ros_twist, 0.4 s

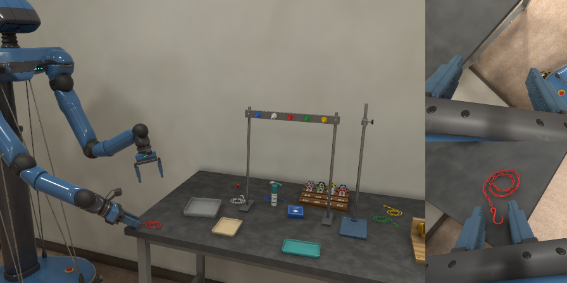R 735 -7 18, 54 63 -55, 76 -65 0, 36. L 596 260 98, 25 -1 -97, -71 -68 -17, 94. Base. Camera 1742 -1086 742, -50 83 -26, 86 51 0

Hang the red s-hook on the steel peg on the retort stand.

right_twist: {linear: {x: -0.001, y: 0.002, z: 0.000}, angular: {x: 0.00, y: 0.00, z: 0.00}}
right_gripper: {position: 0.014}
left_twist: {linear: {x: 0.000, y: 0.000, z: 0.000}, angular: {x: 0.00, y: 0.00, z: 0.00}}
left_gripper: {position: 0.094}
cmd_vel: {linear: {x: 0.000, y: 0.000}, angular: {z: 0.000}}
